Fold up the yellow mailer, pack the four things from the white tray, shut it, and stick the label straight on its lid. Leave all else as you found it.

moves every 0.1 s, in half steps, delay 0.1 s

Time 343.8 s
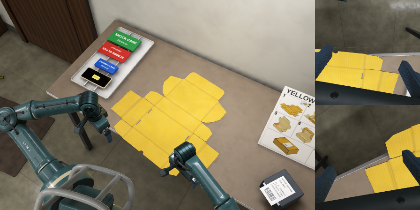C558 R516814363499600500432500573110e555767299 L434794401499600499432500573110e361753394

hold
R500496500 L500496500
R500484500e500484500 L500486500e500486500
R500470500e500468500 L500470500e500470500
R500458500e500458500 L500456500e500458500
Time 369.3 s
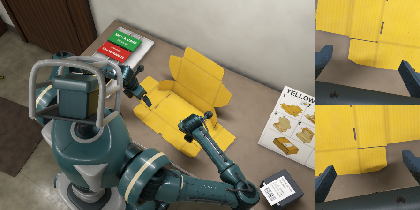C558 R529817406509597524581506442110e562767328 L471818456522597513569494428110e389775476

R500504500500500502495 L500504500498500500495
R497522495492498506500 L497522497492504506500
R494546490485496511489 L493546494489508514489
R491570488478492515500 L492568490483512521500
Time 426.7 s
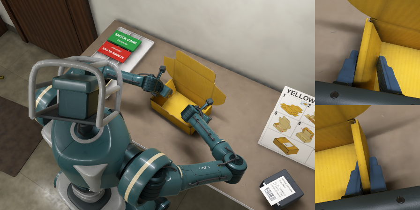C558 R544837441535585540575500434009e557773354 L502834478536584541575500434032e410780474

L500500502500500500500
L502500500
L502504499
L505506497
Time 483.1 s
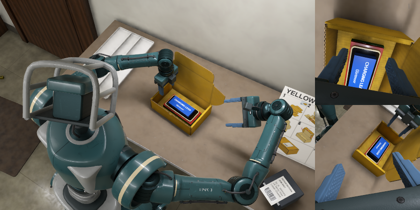C558 R560773413426557535507454588080e560759333 L498818472500600500567500575063e423775472

R534468557472550541500 L438498553
R535468560472550543500 L437500551
R534470557474548541500 L443494550500500498500
R530476556475544535500 L451488552497500495500e447484516
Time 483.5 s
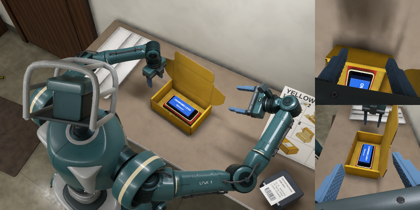C558 R566767424426545549544478587080e560758340 L486817481500600500566500575063e413775476

R519484552481536528500 L468472550490500489505
R500494545487524520500 L489452549484500482500
R485506538493514511500e499504504 L510432545477500474509
R474514533 L527418543472500469500
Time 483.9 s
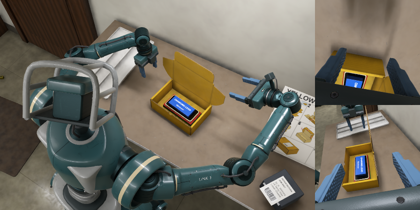C558 R568765435430539560565499576080e559757345 L481810492510599491567500575072e404771478

R468518530 L536412541471500466506
R466520529500500500500 L536414539473500467500
R472516524 L529426534476500472500
R479512518 L521444525480500479500
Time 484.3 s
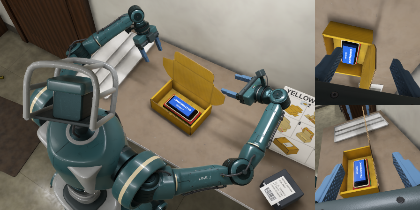C558 R562769441431539561566500575080e559759346 L488792501533590471566500575080e407766480

R487508511 L513466515489500487500
L507486506
L501496502
hold
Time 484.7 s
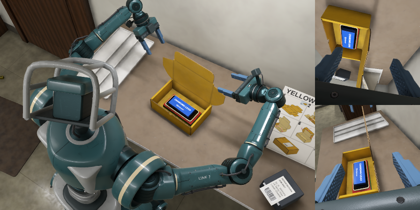C558 R560770443431539561566500575080e558761347 L490785503539585465567500575080e411763480

L500500500500500500500
hold
hold
R501500502
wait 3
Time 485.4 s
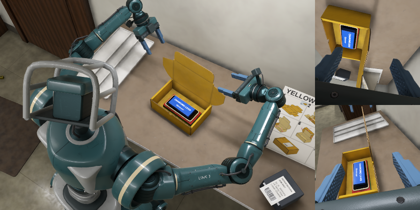C558 R560770443431539561566500575080e558761348 L490785503539585465567500575080e411763480

R491504510498500501494
R483510521497498503481
R474516533495498505500
R469520538495498505481
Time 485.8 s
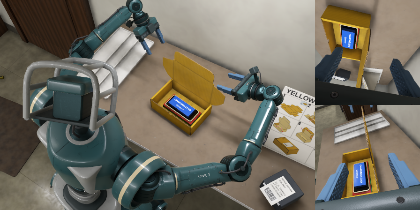C558 R557772447430539559565503576061e557761351 L490785503539585465567500575080e411763480

R464520539495498503500
R463522536498500501482
R461522534
R465520529500500502491
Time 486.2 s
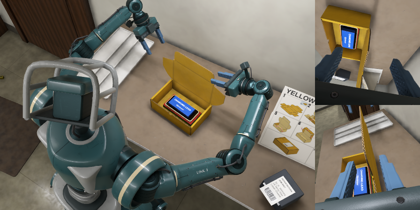C558 R550776454429539558565505576035e555763356 L490785503539585465567500575080e411763480

R472516522
R482510516500500500500e497500505
R490504508
hold
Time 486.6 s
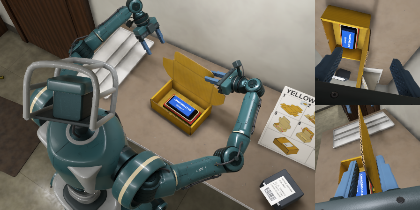C558 R544779459428539558565506576030e553765359 L490785503539585465567500575080e411763480

R500502500
R500502500500500500470
hold
hold
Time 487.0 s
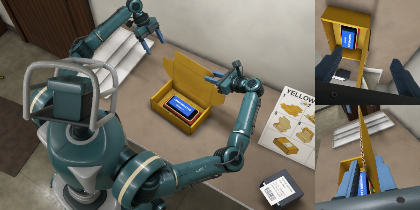C558 R544779459428539558565506576023e553765359 L490785503539585465567500575080e411763480

hold
hold
hold
hold
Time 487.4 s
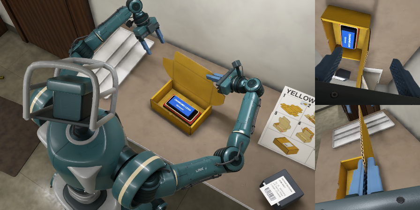C558 R544779459428539558565506576002e553765359 L490785503539585465567500575080e411763480

hold
R491500488513500489500
R477502474526500477500
R469504464536500467500
R466506459544500463500
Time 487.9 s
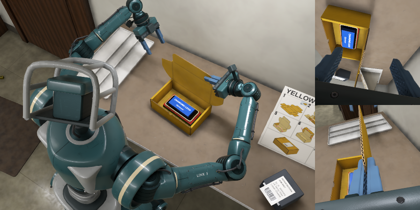C558 R541779455433539563565489576002e555767352 L490785503539585465567500575080e411763480

R466510459546500460500
R469512464546500460500
R478512472546500460500
R484512482546500460500e488528448
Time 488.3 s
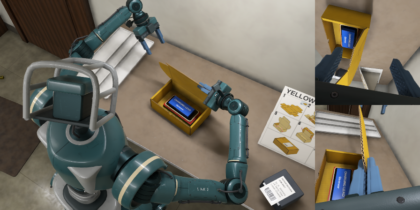C558 R534781447443533575556448565002e555775334 L490785503539585465567500575080e411763480

R491512488546500460500
R492514490546500460500
R496514493546500460500
R495514495546498460500
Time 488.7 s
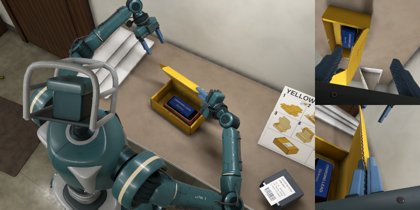C558 R532784444452520586533414538002e550784324 L490785503539585465567500575080e411763480

R497516497546498460500
R498516500548500460500
R500518500548500460500
R502518500546500460500
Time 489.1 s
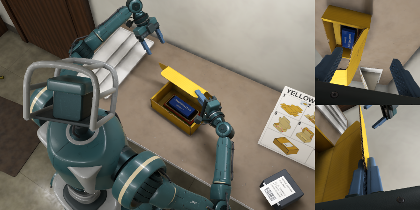C558 R532787444455505589509401510002e543794322 L490785503539585465567500575080e411763480

R501518502546500460500
R501518502546500460500
R503518505546502460500e449538535
R504516507546502460500e457530541
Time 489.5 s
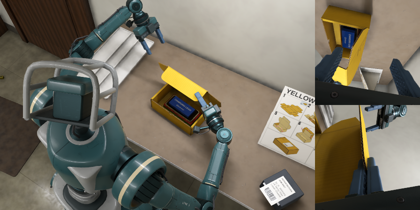C558 R532791444453488588481405477002e530806327 L490785503539585465567500575080e411763480

R506516508546502460500e464522547
R506514510546502460500
R504512509539502466500
R503510507529502474528
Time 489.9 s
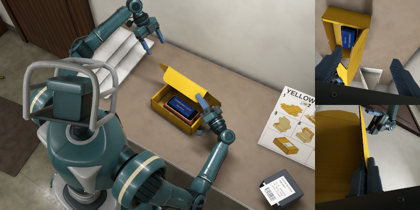C558 R533794446447472580454430446002e522811339 L490785503539585465567500575080e411763480

R501506504516502485500
hold
hold
R500502500500500500500
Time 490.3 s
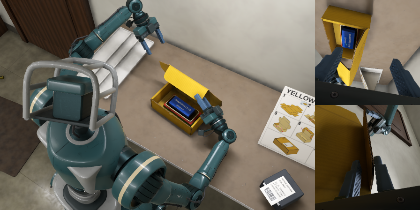C558 R534795446446470579450437441031e521811341 L490785503539585465567500575080e411763480

hold
R502502499
R512506484499500498500
R524512469499498496500
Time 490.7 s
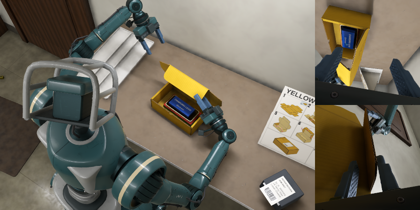C558 R534795446446470578450437441031e521811341 L490785503539585465567500575080e411763480

R530510460497494487500
R530506462493490476505
R520494474490484463500
R512486484487480452509
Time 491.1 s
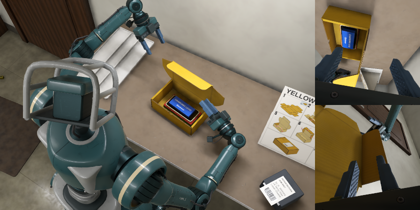C558 R539797438439480576445442440030e526808337 L490785503539585465567500575080e411763480

R511482490486478447500
R512482491484476445512
R514482491484476445500
R515482489484478445510
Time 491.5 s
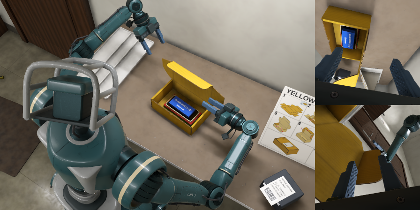C558 R542793436425514565436459435041e539798339 L490785503539585465567500575080e411763480

R515484489486478445500
R519482490486476445504e542434522
R527482492486478447500
R534484494485482449513
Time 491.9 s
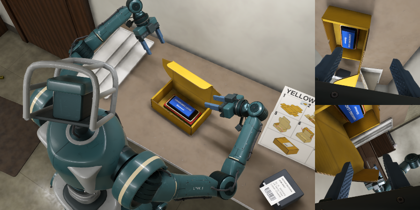C558 R546789434428550549435478427050e549784343 L490785503539585465567500575080e411763480

R548486497486488454500
R561488502487494458517
R570490506490498463500
R570492508491500467508
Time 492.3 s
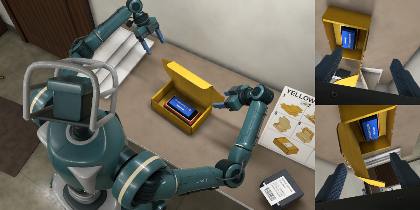C558 R559786434448577537436494424076e555769351 L490785503539585465567500575080e411763480

R558494507494502474500
R540496505494500482500
R520498503496500491500
hold
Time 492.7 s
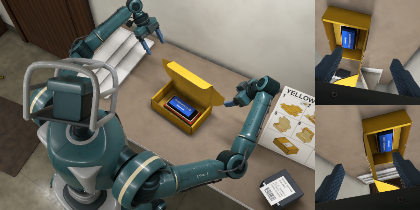C558 R568785435459585534435499424080e555763355 L490785503539585465567500575080e411763480

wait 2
R502500500
R497506503502500499493 L505506497500500500493
R487514511 L511514488
R479526518500500498480 L519526480502498499483
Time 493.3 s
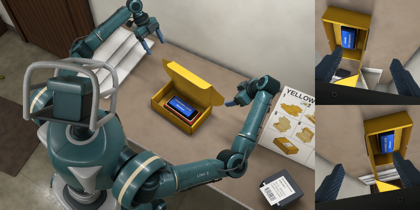C558 R568786435460585535435500424079e555763354 L491786503539585465567500575075e411763480

R471534526 L527534473503498497500
R466538529502500499481 L530540470503498497481
R466538529 L530538468502498499500
R472534524502500499490 L527534473502498499490
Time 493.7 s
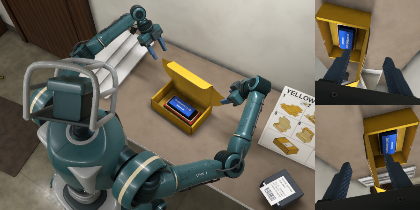C558 R562792440461585535435502424050e554768356 L496792498541585467566498575050e411768479

R477526519 L521526480500498498500
R487516513 L511516488
R495506505
L500500498
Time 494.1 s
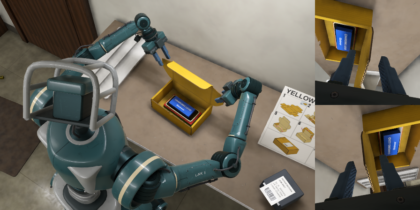C558 R557798444461585536435503424040e552771357 L500798493542585468565497576040e412772477

R500500500502502500460 L500500500500500500460
L500500500
R500500500500500500500
hold
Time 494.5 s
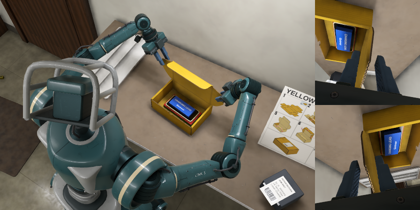C558 R557798444461585537435503424022e552772357 L500798493543585468565496576022e412772477

hold
hold
hold
hold
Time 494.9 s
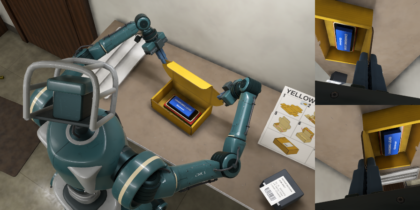C558 R557798444461585537435503424002e552771357 L500798493543585468565496576002e412772477

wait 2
R499500498502510500500 L499500498500490500500
R493500494502520499500 L496500493500478498500e469510501
R490500489504532499500 L493500488500468498500
R486500489504538499500 L491502488500462498500
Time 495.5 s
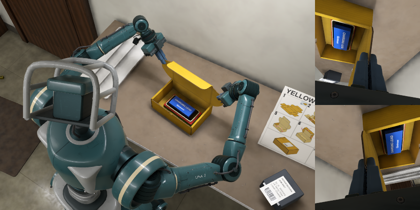C558 R557798444466584541428504431002e552773354 L499798492547584473556495582002e409773477

R484502488506542499500e505522446 L491502486501458496500
R482502488509542498500 L492502484503456497500
R482502488509542498500 L492502482503456495500
R482502490508544500500 L492504482501454494500
